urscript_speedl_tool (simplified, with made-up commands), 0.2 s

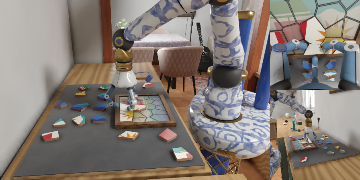R -39 374 760, 1 100 1, -50 1 -87, 46, tips 0 -31 132, 27 15 132, -27 16 133. Base. Camera 407, 0 37 93, 100 0 0

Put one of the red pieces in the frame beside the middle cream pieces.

speedl(in_tool([0.000, 0.000, -0.016, 0.00, 0.00, 0.00]), a=5)
rq_move(172)
set_thumb([0.000, 0.000, 0.000])
set_index([0.000, 0.000, 0.000])
set_middle([0.000, 0.000, 0.000])
set_base([0.000, 0.000, 0.00])
